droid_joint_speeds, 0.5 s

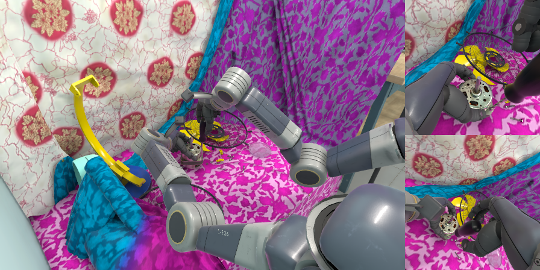R joints -22 56 -11 77 -23 -101 47, 611 -28 192, 14 4 -99, 89 -44 11, 46, tips 15 16 124, 24 78 125, 6 78 125, -10 40 66, -21 39 59. L joints 3 63 -33 28 77 -60 -14, 675 -16 60, -28 -59 -76, -91 43 0, 68, tips 15 -6 125, 24 -88 126, 7 -89 126, -11 -43 56, -22 -42 51. Torso joints 479. Camera 73 441 675, 61 -52 -59, -66 -75 -2

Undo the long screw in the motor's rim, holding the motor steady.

[0.00, 0.00, 0.00, -0.01, 0.00, 0.00, 0.00, 0.75, 0.000, 0.022, 0.000, 0.000, -0.022, 0.000, 0.000, -0.024, 0.000, 0.000, 0.000, 0.000, 0.000, 0.000, 0.000, 0.00, 0.00, 0.00, 0.00, 0.00, 0.00, 0.00, 0.44, 0.000, 0.000, 0.000, 0.000, 0.000, 0.000, 0.000, 0.000, 0.000, 0.000, 0.000, 0.000, 0.000, 0.000, 0.000, 0.000]
